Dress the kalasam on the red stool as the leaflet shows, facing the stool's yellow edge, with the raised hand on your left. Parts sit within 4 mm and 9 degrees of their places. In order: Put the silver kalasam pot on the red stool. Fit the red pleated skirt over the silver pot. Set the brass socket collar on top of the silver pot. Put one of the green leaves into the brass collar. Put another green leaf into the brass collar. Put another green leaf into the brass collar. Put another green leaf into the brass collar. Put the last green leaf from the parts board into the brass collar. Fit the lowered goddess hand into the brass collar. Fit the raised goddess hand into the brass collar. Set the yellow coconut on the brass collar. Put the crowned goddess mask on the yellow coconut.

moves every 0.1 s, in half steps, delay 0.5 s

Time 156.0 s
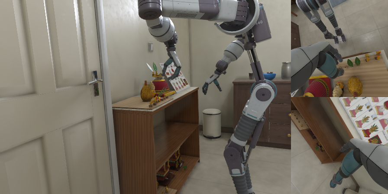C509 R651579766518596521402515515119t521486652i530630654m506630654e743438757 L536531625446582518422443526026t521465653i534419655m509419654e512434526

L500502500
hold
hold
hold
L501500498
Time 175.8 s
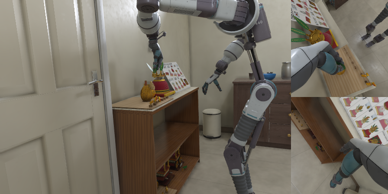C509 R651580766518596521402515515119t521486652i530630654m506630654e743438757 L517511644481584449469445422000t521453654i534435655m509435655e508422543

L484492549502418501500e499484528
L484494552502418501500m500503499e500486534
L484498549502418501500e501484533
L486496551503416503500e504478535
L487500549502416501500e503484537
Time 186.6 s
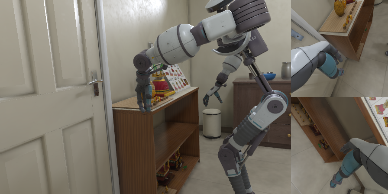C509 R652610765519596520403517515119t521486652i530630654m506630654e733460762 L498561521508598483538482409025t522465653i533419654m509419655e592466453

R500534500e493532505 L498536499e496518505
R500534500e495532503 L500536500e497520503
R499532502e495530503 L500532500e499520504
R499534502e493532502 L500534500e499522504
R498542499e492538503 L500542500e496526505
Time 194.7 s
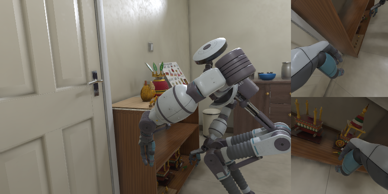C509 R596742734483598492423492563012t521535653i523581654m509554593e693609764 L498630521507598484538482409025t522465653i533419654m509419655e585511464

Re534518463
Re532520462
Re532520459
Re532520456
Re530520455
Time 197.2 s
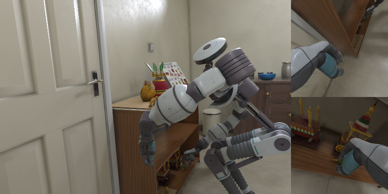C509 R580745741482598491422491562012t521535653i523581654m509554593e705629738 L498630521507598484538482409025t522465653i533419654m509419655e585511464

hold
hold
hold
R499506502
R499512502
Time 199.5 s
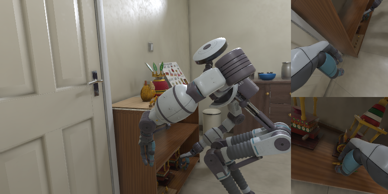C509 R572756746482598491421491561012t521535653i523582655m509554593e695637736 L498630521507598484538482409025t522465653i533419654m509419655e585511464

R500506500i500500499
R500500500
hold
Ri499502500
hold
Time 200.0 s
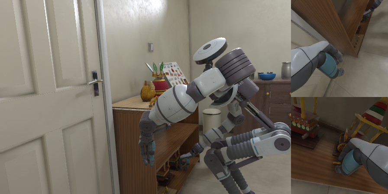C509 R572757746482598491421491561012t521535653i523580655m509554593e694637735 L498630521507598484538482409025t522465653i533419654m509419655e585511464

Ri499503501
hold
Ri499503501
Rt501500501
R500498500
Rt501499501
hold
R501500498t500504500i501497500
Rt500507500i501494500
Rt500507499i501493499
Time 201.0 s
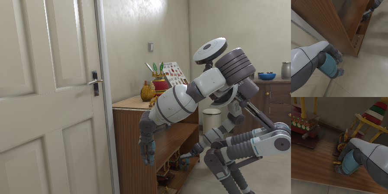C509 R572757746482598491421491561012t521535653i523581655m509554593e695637735 L498630521507598484538482409025t522465653i533419654m509419655e585511464

Rt499506500i500493500
Rt499505500i500494500
Rt500504500i501495500
Rt500506500i501493500
Rt501505498i501495498m500500499
R500500500t501510496i502490496m500500496
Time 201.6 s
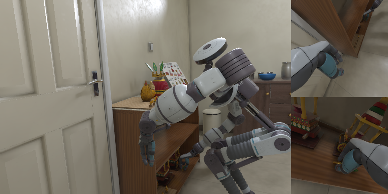C509 R572757746482598491421491561003t522541653i524575655m509554593e695637735 L498630521507598484538482409025t522465653i533419654m509419655e585511464

Rt501514495i502485494
Rt501515495i502486495m500500496
R500498500m500500496
R503494500m500500496
R504490498t503514496m500500496
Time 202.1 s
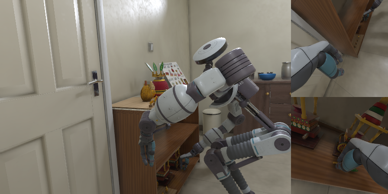C509 R572757746482598491421491561000t521545654i524571656m509554593e695637735 L498630521507598484538482409025t522465653i533419654m509419655e585511464

R505488497
R511484493m500500496
R518480492
R526478488m500500496
R529478485
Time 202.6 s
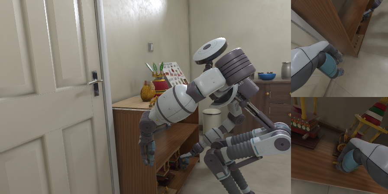C509 R572756746482598491421491561000t520546653i524570655m509554586e695637736 L498630521507598484538482409025t522465653i533419654m509419655e585511464

R529480485m500501498
R526482488
R518486492
R511492493
hold
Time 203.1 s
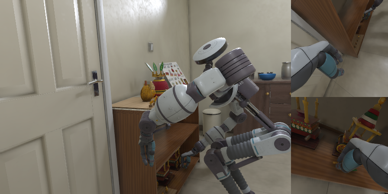C509 R576752744482598491421491561000t521546653i524570655m509555581e700634736 L498630521507598484538482409025t522465653i533419654m509419655e585511464

hold
R510498495
R519494490e514490502
R534490482e527484496
R545486472e539480488
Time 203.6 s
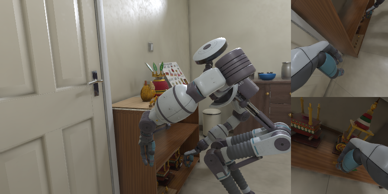C509 R582747741482598491421491561000t521546653i524570655m509555579e707630736 L498630521507598484538482409025t522465653i533419654m509419655e585511464

R558482466
R562476461
R563470457
R563466451e558462478
R563462448e557460480
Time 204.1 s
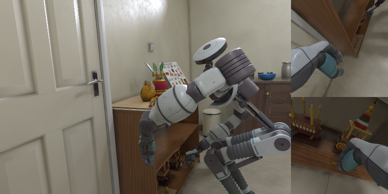C509 R586746738482598491421491561000t521546653i524570655m509555579e710628736 L498630521507598484538482409025t522465653i533419654m509419655e585511464

R559464453e554460480
R545474465
R528484477
R513492488
hold
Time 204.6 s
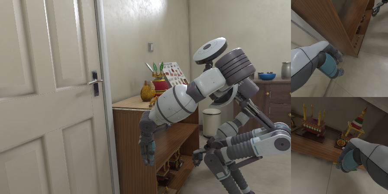C509 R603739728483598491421491561000t521546653i524570655m509555579e725620730 L498630521507598484538482409025t522465653i533419654m509419655e585511464

hold
hold
R500498500 L500498500
R500494500e505498488 L500494500e500492500
R499486502e511496472 L500486500e498484499
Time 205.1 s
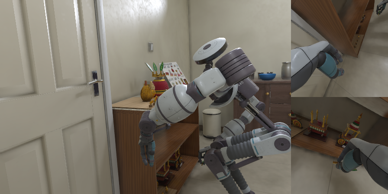C509 R613733719482598491421491561000t521546653i524570655m509555579e734613726 L498630521507598484538482409025t522465653i533419654m509419655e585511464

R497480500e513492466 L500478500e500478497
R499474502e512484471 L500474500e498472496
R500468500e511478472 L500468500e498466496
R500462500e509472474 L500460500e500462494
R500456500502500501500e511468475 L500454500e502458494
R499450502e511464478 L498450499502500501500e505458494
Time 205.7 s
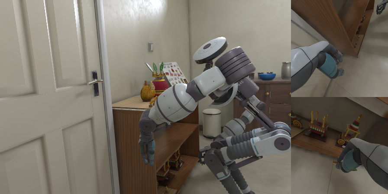C509 R613730720482598491421491561000t521546653i524570655m509555579e736612722 L498628521507598484538482409025t522465653i533419654m509419655e585508464

R499450502e510464482 L500452500e502458494
R500454500e507464485 L500456500e500458494
R500460500e505466485 L500460500e497462495
R499458502e505466485 L500458500e500462494
R497458500e505466488 L500458500e500462494
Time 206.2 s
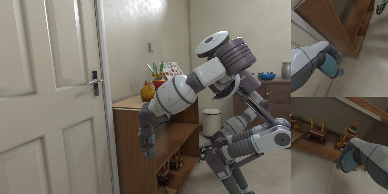C509 R612722720482598492421491561000t521546653i524570655m509555579e738606716 L498619521507598484538482409025t522465653i533419654m509419655e585500463

R498458499t504514495e505466488 L500458500e501462496
R500462500e505466488 L499460502e500464494
R500460500e503464490 L500460500e498462496
R500456500e505462491 L500458500e500460497
R501454498e505462491 L500454500e503460497
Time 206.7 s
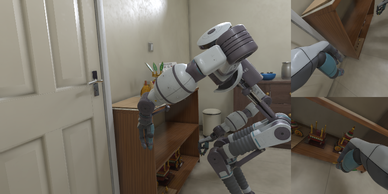C509 R612708720482598492421490561000t521546653i524570655m509555579e740595712 L498605521506599484538483409025t522465653i533419654m509419655e585487461

R500458500e505464491 L500458500e501462496
R499458502e504464493 L500458500e501462496
R499458502e504464493 L499458502e501462496
R500456500e504464493 L499456502e503462497
R500458500e505464494 L500458500e503462497
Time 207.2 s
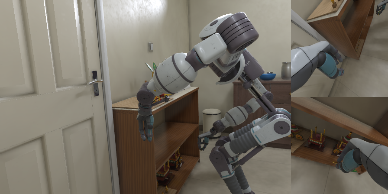C509 R612698720482598492421490561000t522546653i524570655m509556579e741587709 L497595521506599484538483409025t522465653i533419654m509419655e585479460

R500460500e504466493 L500458500e503464497
R500460500e504466493 L500460500e503464497
R500460500e504466493 L500460500e500464497
R498460499e502466494 L500460500e500464497
R500458500e502464494 L499458502e503464497
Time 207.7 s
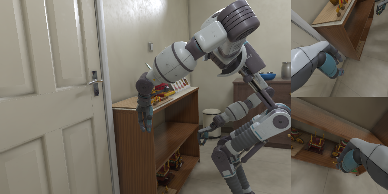C509 R612686720482598492421490561000t522546653i524570655m509555579e742577707 L497583521506599484538483409025t522465653i533419654m509419655e586468459

R500458500e504464493 L500458500e503464497
R499456502e504464493 L500456500e503462497
R499456502e502464494 L500458500e503462497
R499456502e502464494 L500456500e503462497
R500460500t502514496e502464494 L498458499e503464497
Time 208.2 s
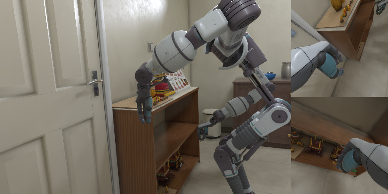C509 R612674720482598492421490561000t522546653i524570655m509555579e743566705 L497571521506599484538483409025t522465653i533419654m509419655e586457458

R500460500e502464494 L498458499e501464496
R497458500e502464491 L500458500e501462496
R497454500e502462491 L499454502e503460497
R500456500e504462493 L499456502e501462496
R500456500e504462493 L500456500e502462494
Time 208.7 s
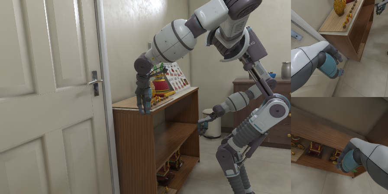C509 R612663720482598492421490561000t522546653i524570655m509555579e744559704 L497561521506599484538483409025t522465653i533419654m509419655e587449458

R499458502e502464491 L500458500e502462494
R500460500e501464490 L500458500e502464494
R500458500e503464490 L500458500500500500500e502464494
R497456500e503464490 L500458500e502464494
R500460500e503466490 L500462500e501466493
